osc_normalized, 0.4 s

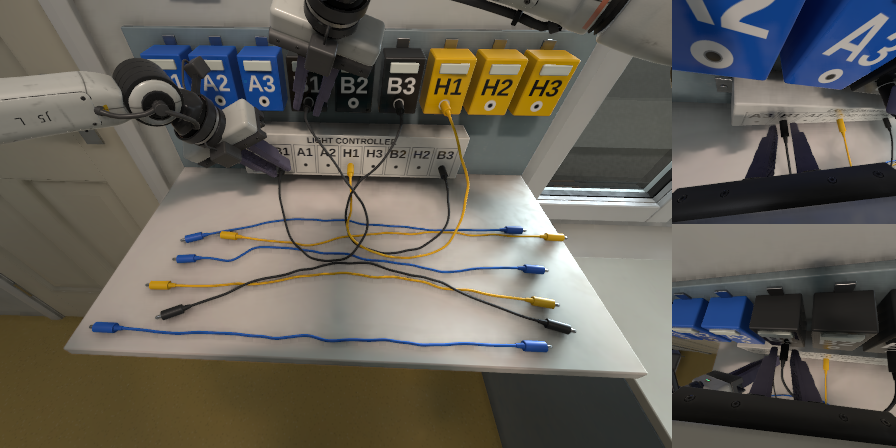R 625 81 192, 48 28 -83, 2 -95 -31, 22. L 625 151 61, 51 -40 -76, 1 -88 47, 23. Base. Camera 150 5 406, 69 4 -73, 6 -100 0

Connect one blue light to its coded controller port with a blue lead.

[-0.134, -0.186, 0.165, -0.013, 0.012, -0.083, 0.65, -0.074, 0.059, 0.119, 0.024, 0.029, 0.112, 0.64, 0.000, 0.000, 0.000]
